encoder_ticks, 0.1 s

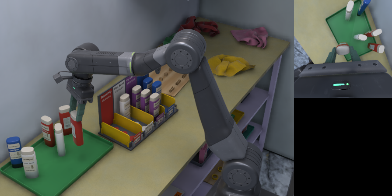R joints -16 35 63 12 73 -54, 634 142 245, 10 24 -97, 92 -39 0, 43. Torso joints 433. Base. Camera -276 1054 1212, 45 -68 -58, -83 -56 0
1871,2446,2763,2190,2879,1431,43,433,0,0,2048

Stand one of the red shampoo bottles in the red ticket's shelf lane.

1902,2419,2791,2178,2864,1503,38,433,0,0,2048
